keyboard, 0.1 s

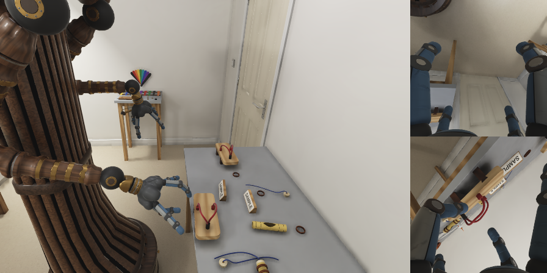R -53 631 656, 87 47 13, 47 -88 7, 67, tips 0 -44 179, 146 0 158, 0 43 179, -141 0 162. L -334 594 1297, 20 94 28, -93 8 37, 195, tips 0 110 179, 110 0 179, 0 -110 179, -110 0 179. Base. Camera 757, 3 45 89, 100 -6 0

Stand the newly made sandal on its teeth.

R> r17 k1 j4 z2 ring -2 0 -2
